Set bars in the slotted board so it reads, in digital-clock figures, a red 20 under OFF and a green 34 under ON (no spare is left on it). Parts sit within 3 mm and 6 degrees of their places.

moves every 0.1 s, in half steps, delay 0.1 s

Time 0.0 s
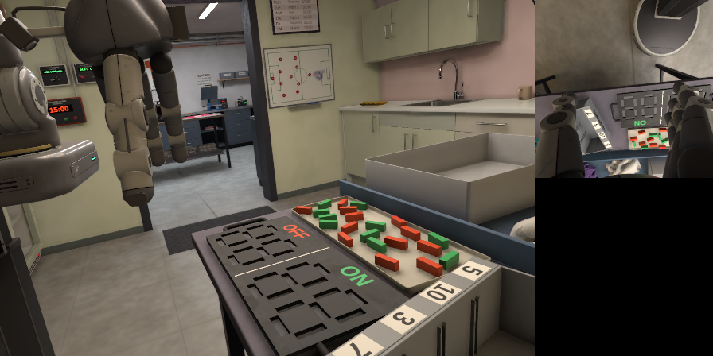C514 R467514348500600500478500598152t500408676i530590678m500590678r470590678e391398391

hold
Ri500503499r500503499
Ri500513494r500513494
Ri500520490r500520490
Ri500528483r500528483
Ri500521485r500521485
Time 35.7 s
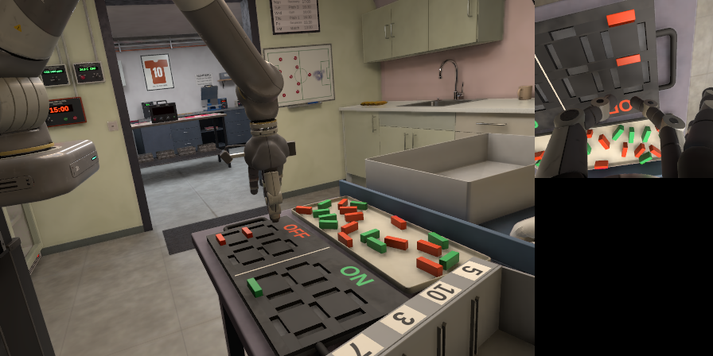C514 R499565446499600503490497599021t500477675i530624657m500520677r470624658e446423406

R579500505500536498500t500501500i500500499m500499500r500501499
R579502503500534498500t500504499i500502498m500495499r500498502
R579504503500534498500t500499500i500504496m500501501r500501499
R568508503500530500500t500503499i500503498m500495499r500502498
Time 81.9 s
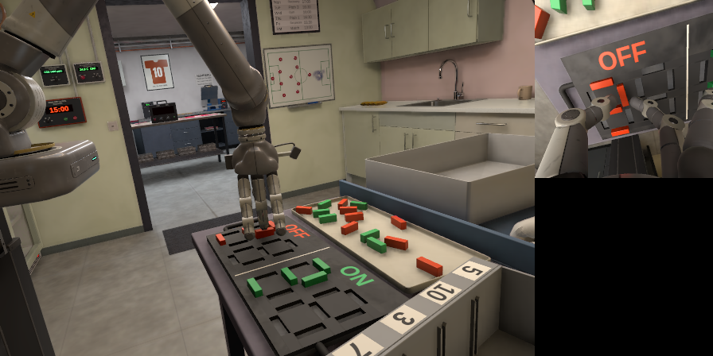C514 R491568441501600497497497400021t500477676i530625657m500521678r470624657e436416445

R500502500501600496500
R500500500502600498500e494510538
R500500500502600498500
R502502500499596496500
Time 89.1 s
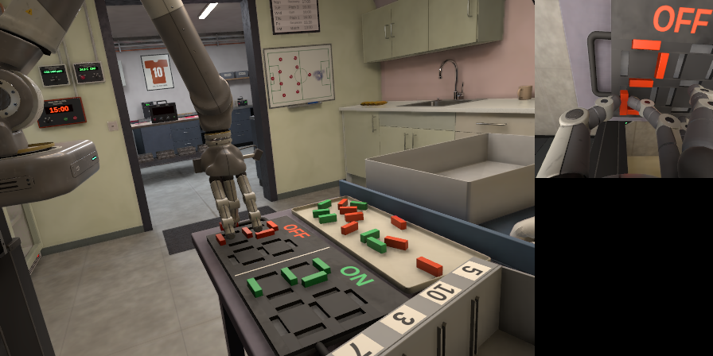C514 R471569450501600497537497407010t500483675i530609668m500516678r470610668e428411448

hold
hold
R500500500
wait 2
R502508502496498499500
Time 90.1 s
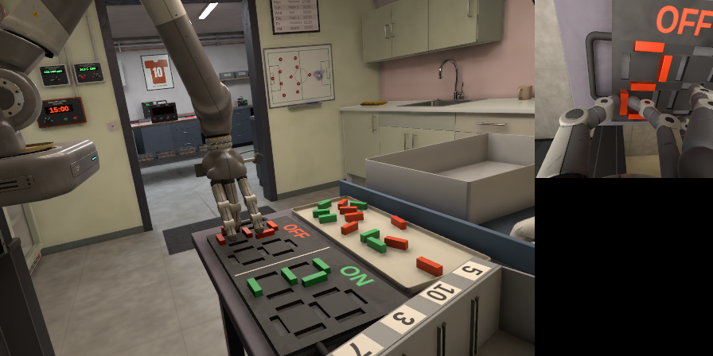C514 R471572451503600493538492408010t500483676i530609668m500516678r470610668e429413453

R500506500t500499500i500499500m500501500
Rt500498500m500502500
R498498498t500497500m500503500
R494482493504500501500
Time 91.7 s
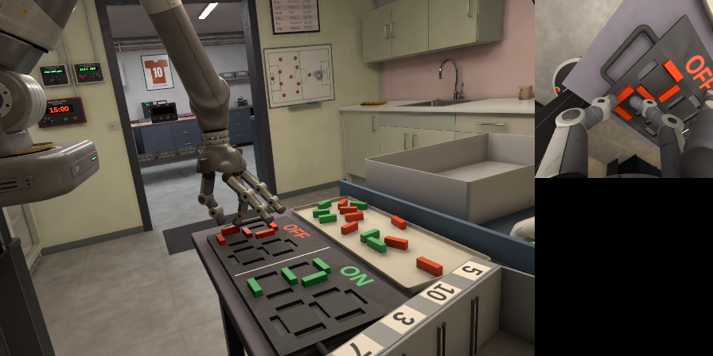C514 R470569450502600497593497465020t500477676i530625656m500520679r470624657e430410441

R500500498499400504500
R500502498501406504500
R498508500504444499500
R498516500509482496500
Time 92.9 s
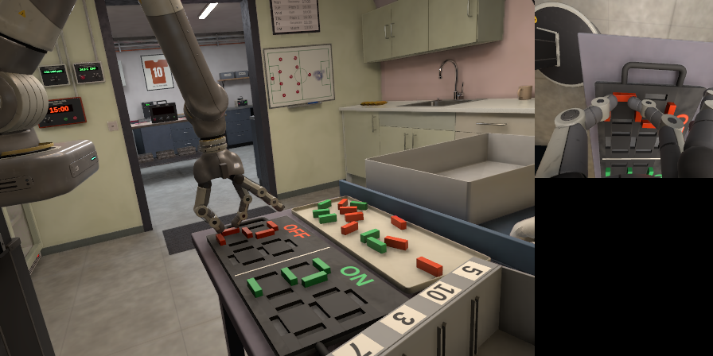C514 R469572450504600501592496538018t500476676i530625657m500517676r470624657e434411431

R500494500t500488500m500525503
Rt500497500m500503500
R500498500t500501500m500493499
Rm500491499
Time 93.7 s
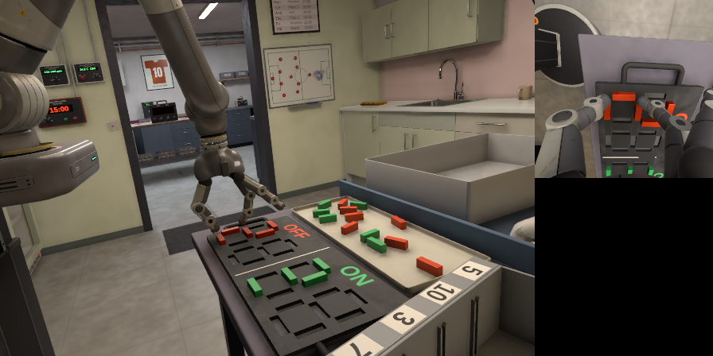C514 R469571450503600501593497537046t500465676i530625657m500533678r470624657e433411431

R521476491500506500500t500499500m500501500
R553480478500520500500
R583486469500530500500
R597494464500536500500
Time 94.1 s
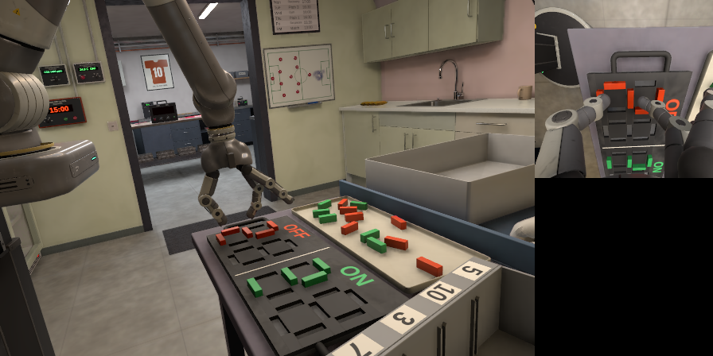C514 R477566447503600501596496528047t500464676i530625657m500534678r470624657e432409428

R598500462500538500500
R600500462500538500500e541534481
R600500460500538498500
R600500460500538498500
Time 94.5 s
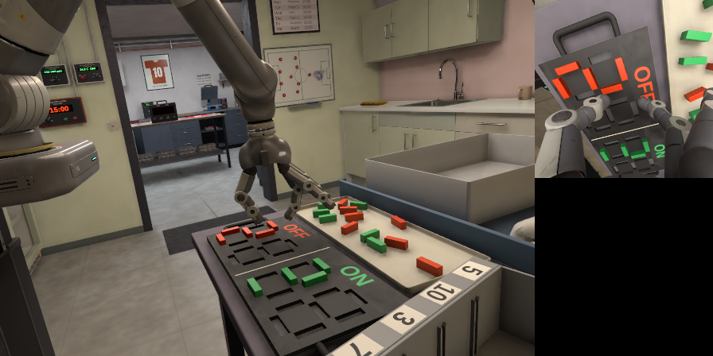C514 R500565438503600500600497499047t500464676i530625657m500534678r470624657e440416424

R600500463500538498500
R602500463500538498500
R600500462500536498500
R600500460500536498500
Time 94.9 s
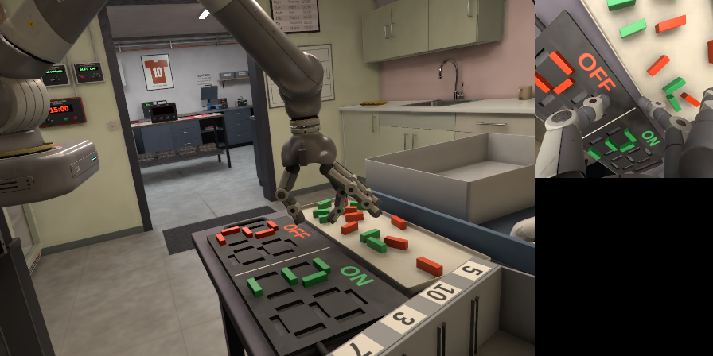C514 R522565430502600499595497469047t500464676i530625657m500534678r470624657e450425422

R600500462500538498500
R600502463500538498500
R595504465500536498500
R587508467500532498500
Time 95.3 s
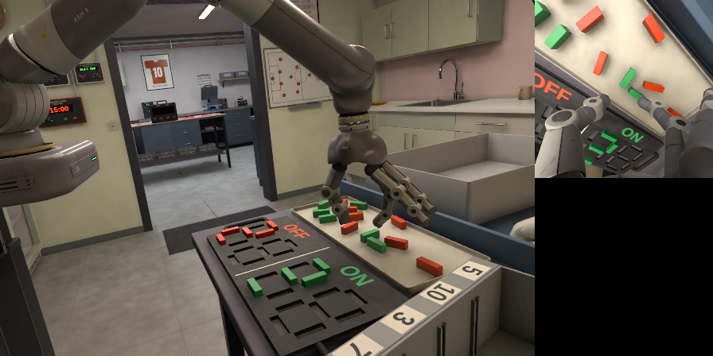C514 R544566421502600498582498443047t500464676i530625657m500534678r470624657e460439422

R568512473499524496500
R539518483499514496500
R517516494500506498500
R506508499500502498500
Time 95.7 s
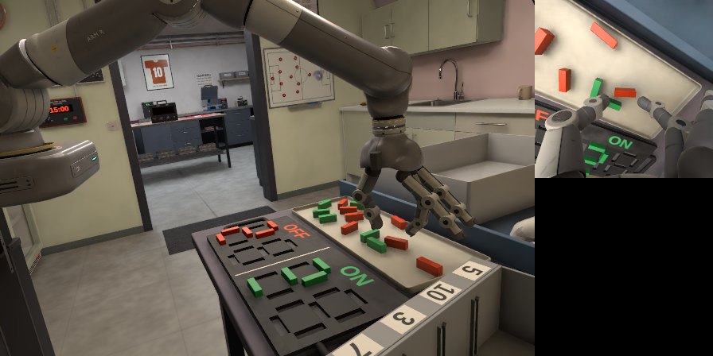C514 R556569416502600498572497431047t500464676i530625657m500534678r470624657e467454421

R502504500
hold
hold
hold
R500518500
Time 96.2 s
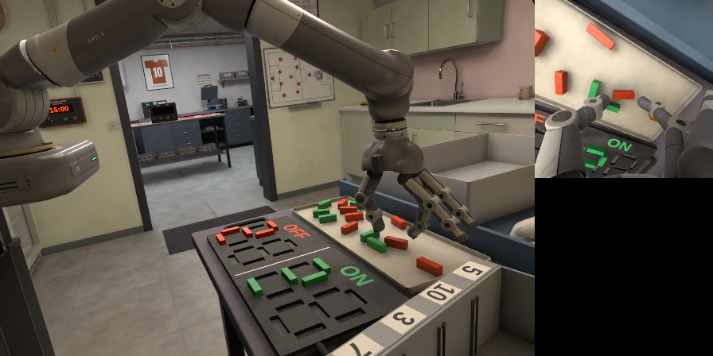C514 R557570416502600498572497430047t500464676i530625657m500534678r470624657e468455421

R500534500
R500530500
R502512500t500504500m500495500
Rt500505500m500494500
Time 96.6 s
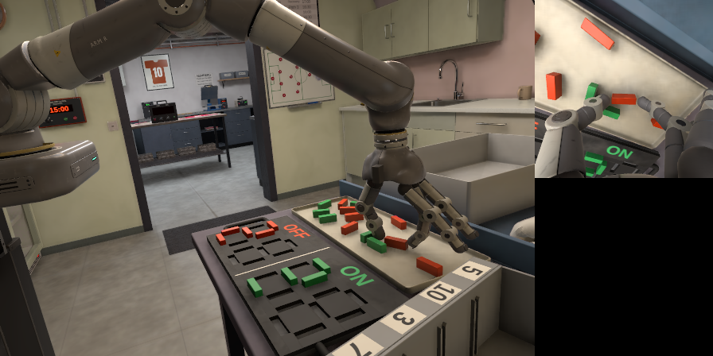C514 R557575416502600498572497431047t500464676i530625657m500534678r470624657e469459421

Rt500505500
Rt500501499m500498499
Rt500503499i500496503m500494498r500498502
Ri500493506m500493498r500495504
Rt500504499i500493506r500493506
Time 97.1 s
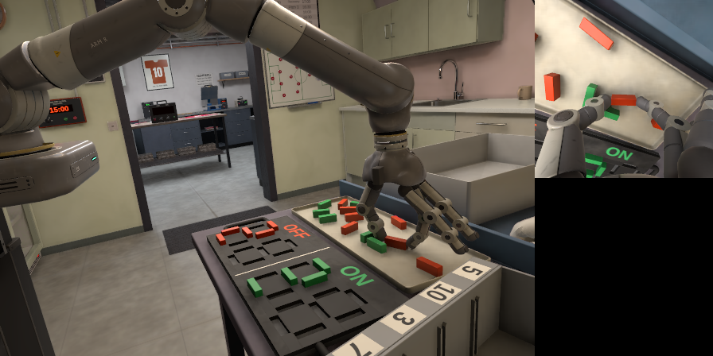C514 R557575416502600498572497431041t500467676i530624658m500530678r470624657e469459421

R500498500i500492506r500493506
R500488500i500492506m500495499r500493505
R496474499i500493505r500492505
R480456500500504500500i500494504r500493505
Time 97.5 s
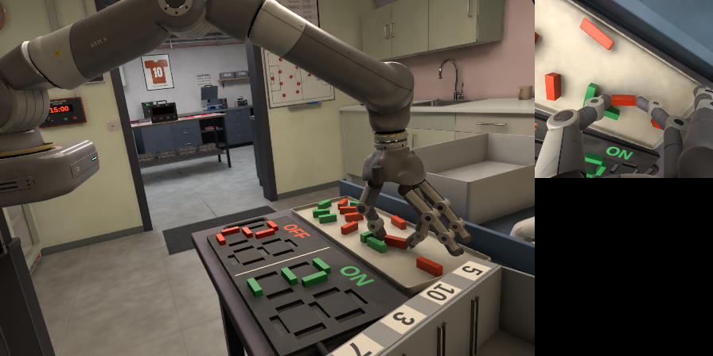C514 R557574416502600498572497431040t500467676i530614665m500530678r470616664e469458421

R459446499500510500500
R430456499500512500500t500503499i500498501
R408476500500514502500e454412498
R398492500500514502500i500501500e452422498
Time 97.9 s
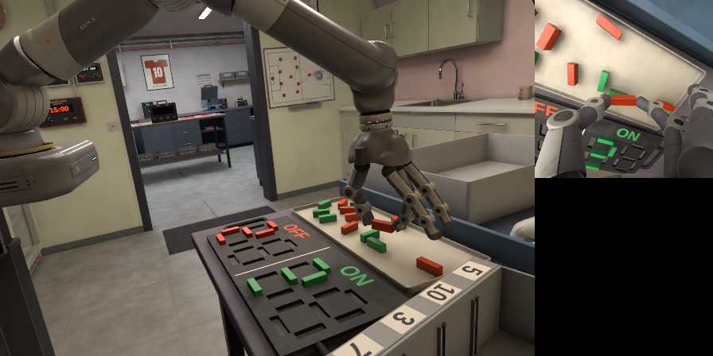C514 R548565416503600498568496426040t500467676i530609669m500530678r470609668e462444422

R398498500500514502500i500501499r500501500e454432504
R396500500498514502500e454440506
R396500500498514502500e454444506
R395500499500514502500m500496499r500502498
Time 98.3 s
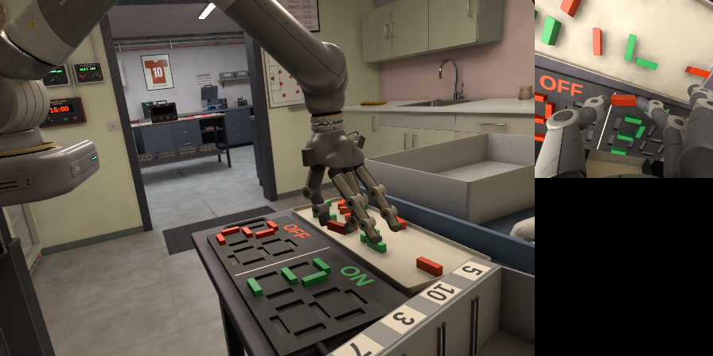C514 R525564416503600497559496419040t500467676i530609669m500530678r470610668e451427422

R398500500500514502500
R398500500500514502500
R398500500500514502500i500501500r500499500
R397500498500514502500
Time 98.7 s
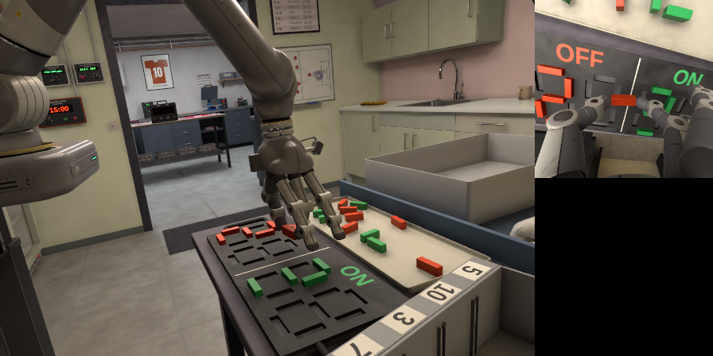C514 R502564416502600497550496413040t500467675i530609668m500530678r470612667e441416424

R400504500500514502500
R412512499500512502500
R430518499500510502500
R459522499
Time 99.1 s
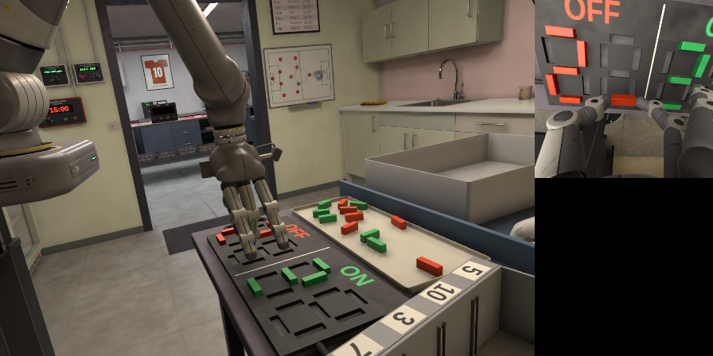C514 R480565416502600497540497409040t500467675i530611668m500530678r470610668e432409424

R484522500498502500500
R496514501498502500500
R498506500
R500502500
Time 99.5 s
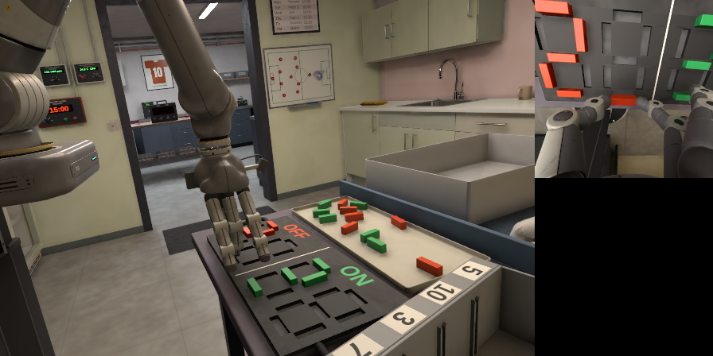C514 R475569416502600496537496407040t500467675i530610668m500530678r470610668e433410425

hold
hold
R500500500
hold
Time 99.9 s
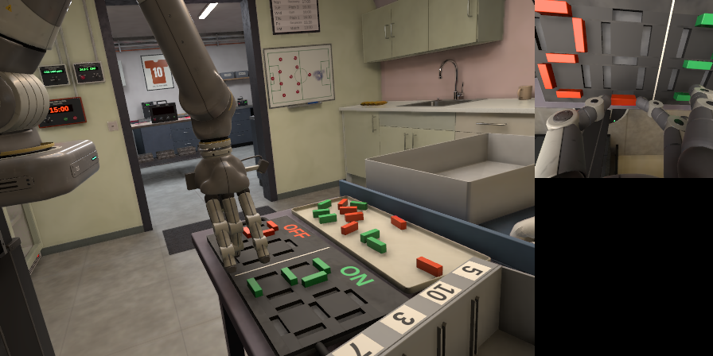C514 R475570416501600496537496407040t500467675i530610668m500530678r470610668e434410425

hold
hold
R500508500502500500500
R502516500
R502516498
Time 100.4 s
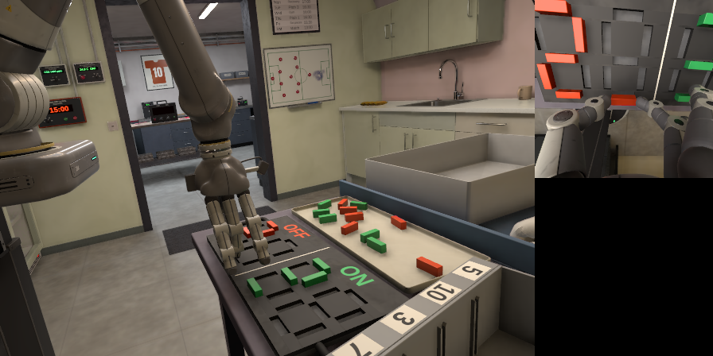C514 R475571416502600497537497407040t500467675i530610668m500530678r470610668e434411424

R500512500t500502500m500496499
R500508500t500501500m500499500
R500506500t500499500m500501500
Rt500498500m500502500
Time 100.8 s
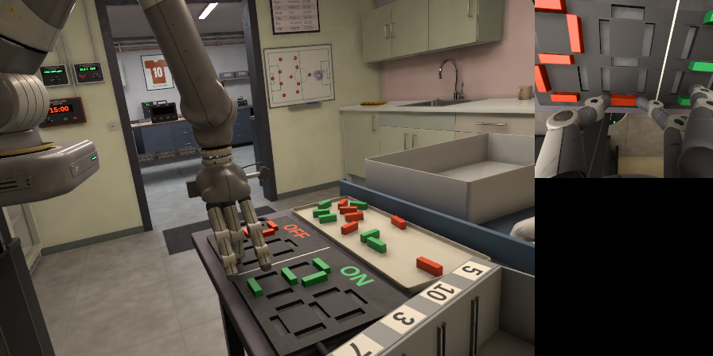C514 R475573415502600497537497407041t500466676i530610668m500531678r470610668e437413424

R500498500t500497500m500503500
R500492500t500497500
R500486500t500504500i500514489m500495500r500515489
R498478500t500512500m500488500
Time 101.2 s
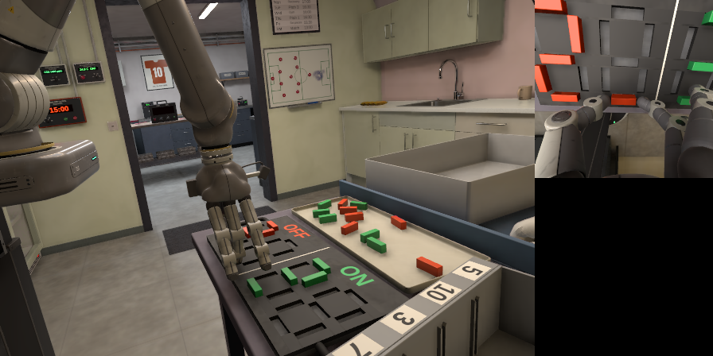C514 R475572415502600497537497407046t500464676i530611668m500533678r470611667e436412424

R498476500
R498484500t500505500m500494500
Rt500505500m500497500r500501499
Rt500502500i500499501m500495499r500498501
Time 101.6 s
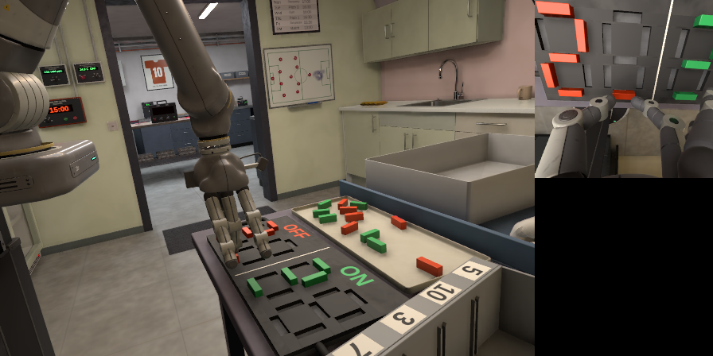C514 R474568416502600497537497407025t500474676i530624657m500522678r470625657e433410424

Rt500503500i500501499m500499500r500500499
Ri500499501m500496499r500499501
R500506500i500501499m500501500r500502499
R500510500
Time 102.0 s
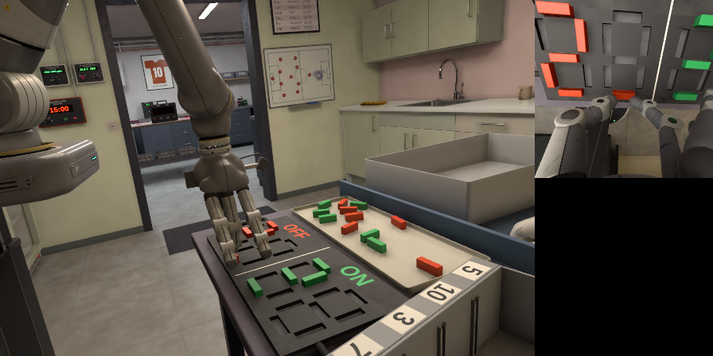C514 R475569416502600497537497407019t500477676i530624658m500519678r470624657e433410424

R500512500
R500510500
R500512500
R500518500
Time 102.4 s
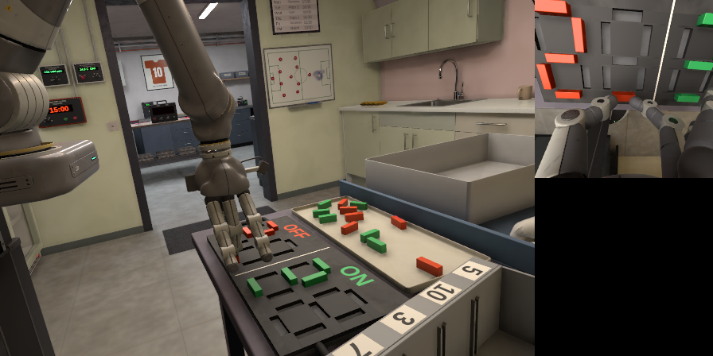C514 R475570415502600497537497407020t500477676i530625657m500520677r470625657e434411424

R500520500
R500518500m500502502
Rm500502502
Rt500502500i500499501m500500501r500499501
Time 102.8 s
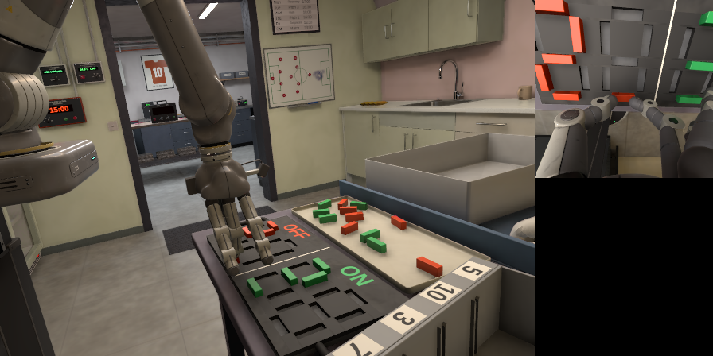C514 R475572415502600497537497407020t500477676i530625657m500519676r470625657e436412424

R498504500t500499500m500503501
R498496500t500493500i500500501m500509502
R500494500t500489500m500513501r500500499
Rt500490500m500511501
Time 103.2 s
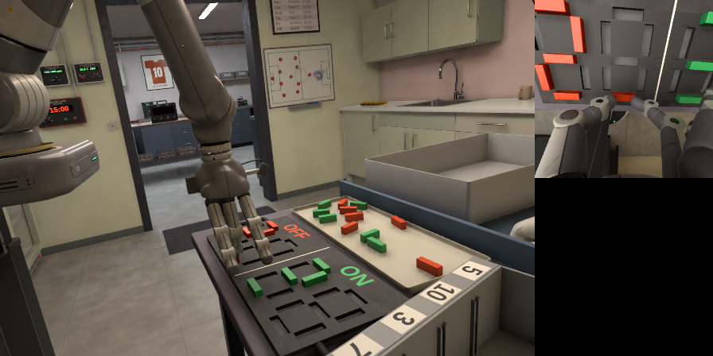C514 R475571416502600497537497407027t500474676i530625657m500524678r470624658e435411424

R500498500r500502498
Ri500501499r500503497
R500498500r500503497
R500486500t500499500r500505496
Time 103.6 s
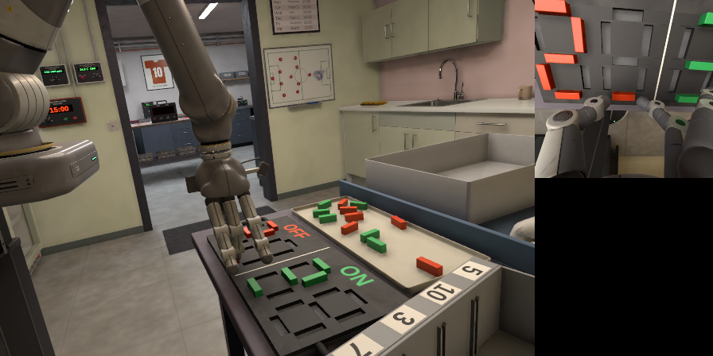C514 R475571416502600497537497407043t500466676i530623658m500532678r470621660e435411424

R509476502t500498500m500502500r500503497
R537476510500502500500i500502498
R570482519500504498500r500504496
R594492526500504498500
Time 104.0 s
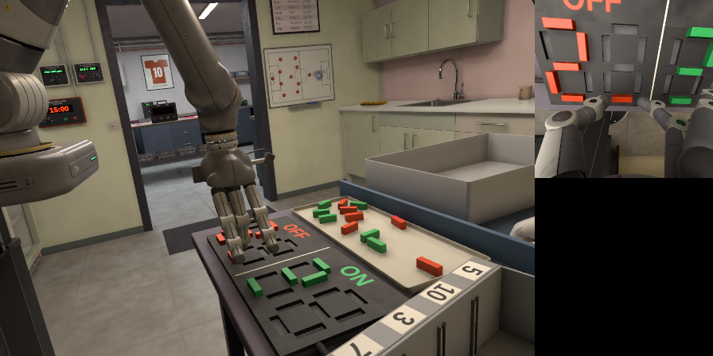C514 R480566417502600497536497407046t500464676i530623659m500534678r470620661e433410425

R605498528502506498500r500505496
R606500528501506496500r500505496e541534509
R605500528501506494500
R605500528503506493500r500501499
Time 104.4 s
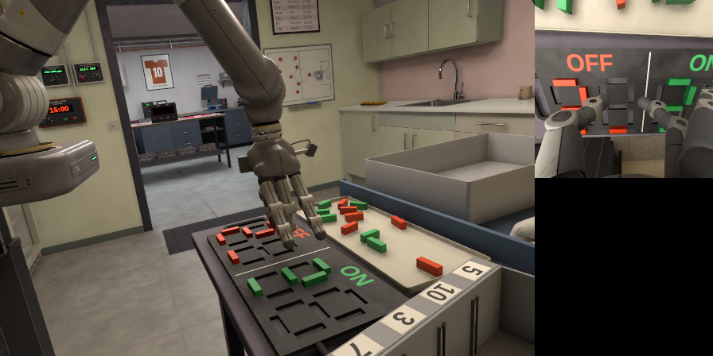C514 R503565423504600498532496405047t500464676i530623659m500534678r470624658e441416429

R605500530503506495500r500501499
R605500530501506496500
R605500530501506494500
R605500528501506494500
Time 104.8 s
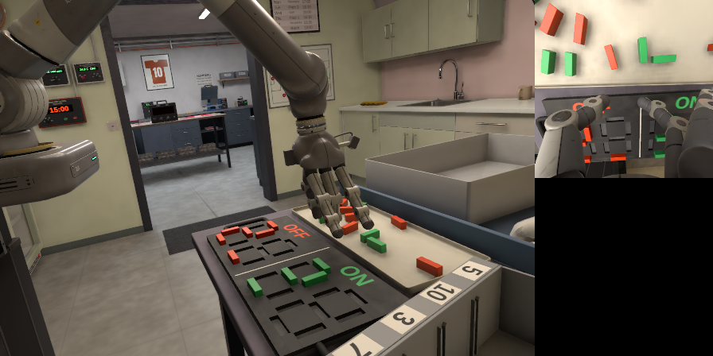C514 R527565430506600499527497404047t500464676i530623659m500534678r470623658e450426433

R605500528501506494500
R605500530501506494500
R605502528501506494500
R596506526501506494500
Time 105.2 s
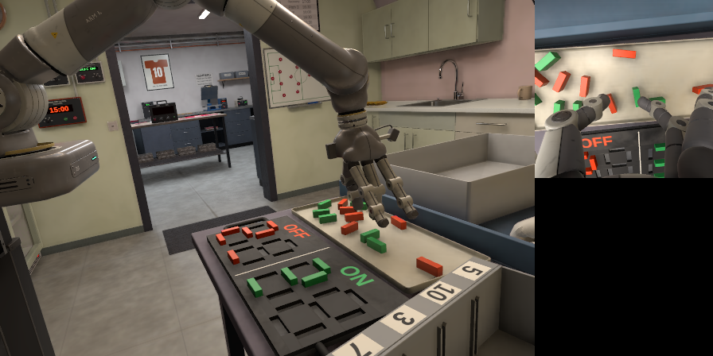C514 R550565436509600499522496403047t500464676i530623659m500534678r470623658e460441437

R583512523503504493500
R554516515
R528518506
R511512502
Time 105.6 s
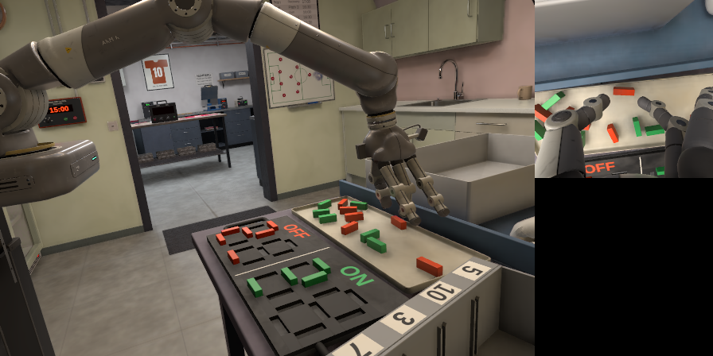C514 R565568441512599499520497402047t500464676i530623659m500534678r470623658e467458438

R502506500500502498500
R500502498
hold
hold
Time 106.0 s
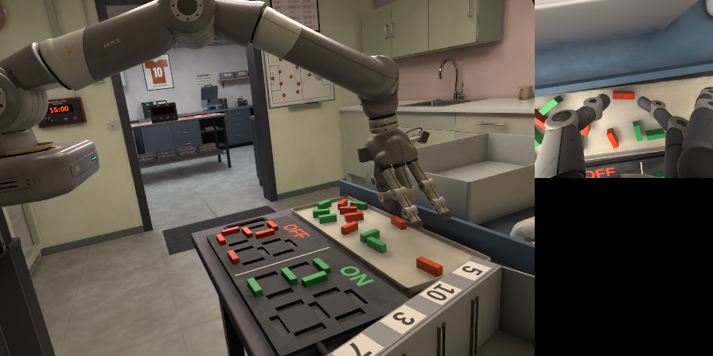C514 R566570441513599499519496402047t500464676i530623659m500534678r470623658e468460438

R500500500
R500502500
R500518500
R500532498
R500530498
R500514500t500504500i500502498m500496500
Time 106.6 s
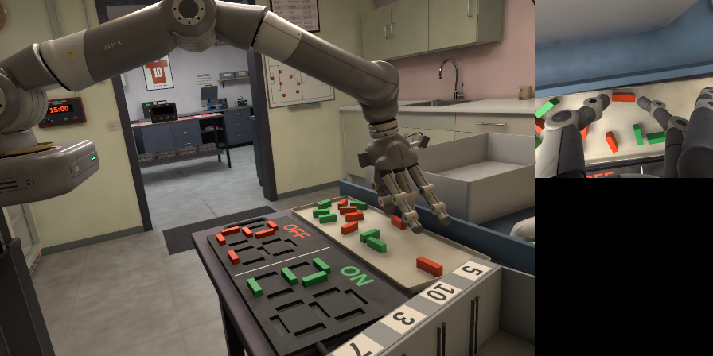C514 R566574440512599499519496402047t500464676i530623659m500534678r470623658e469462438

Rt500505500m500495500
Rm500495500
Rt500501500m500499500
Rt500502499i500501499m500495498r500500499
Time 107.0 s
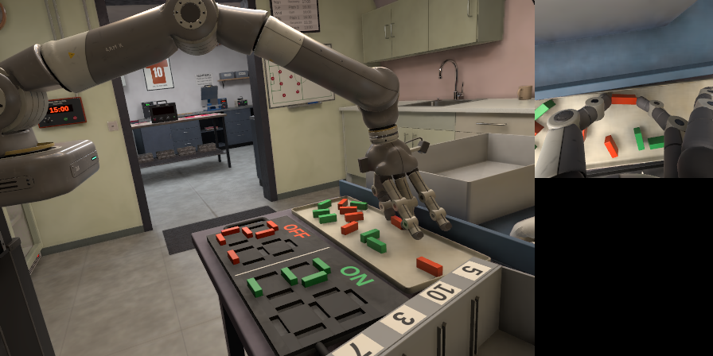C514 R566575440513599499519496402041t500467676i530622660m500531678r470623658e469463438

Rt500503499i500498502m500494498r500496503
Rt500504499i500496504m500493498r500495504
R500496500i500495504m500495499r500497503
R500486500r500499500
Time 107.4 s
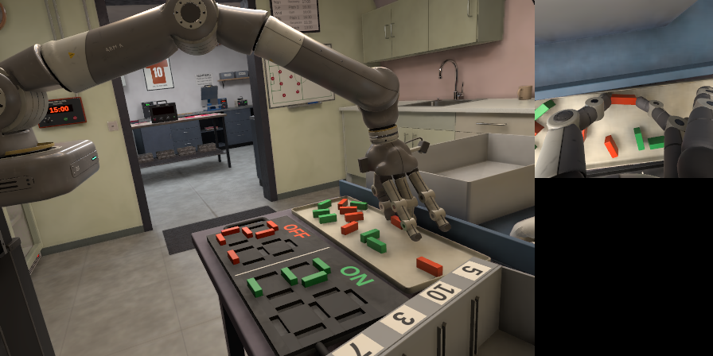C514 R566575440513599499519496402040t500467676i530618663m500530678r470615665e469463438

R498474500i500496503
R487462499500512500500r500499500
R475454497500524500500t500503499m500496499r500495503
R456460495500530500500
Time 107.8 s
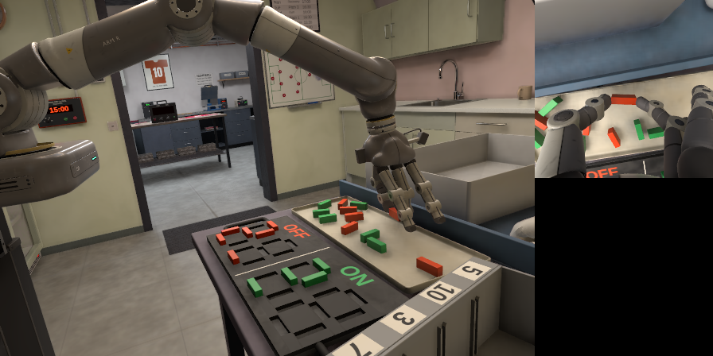C514 R564569440513599498513497401040t500467676i530614666m500530678r470614665e467459439

R439474493500536500500
R431486493500538500500r500499501
R429494493498536502500e467446518
R429498493498536502500e469454517
